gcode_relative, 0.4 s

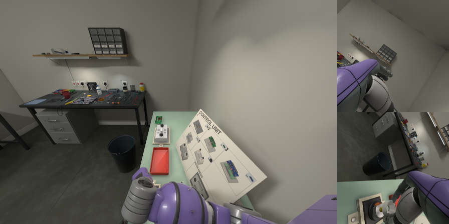R 407 -42 78, 13 -39 -91, 95 31 0, 17, tips 16 23 124, 15 65 126, 7 45 63, -10 44 55. L 479 310 409, 36 -92 -13, -89 -31 -34, 96, tips 15 12 123, 21 -106 124, 4 -106 125, -13 -107 122. Base. Head -20 30. Camera 140 -31 585, 81 -30 -50, -34 -94 0

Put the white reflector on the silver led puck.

T1 G91 G1 X2.9 Y-3.3 Z-4.8 A0.2 B0.4 C-9.8 S1.9
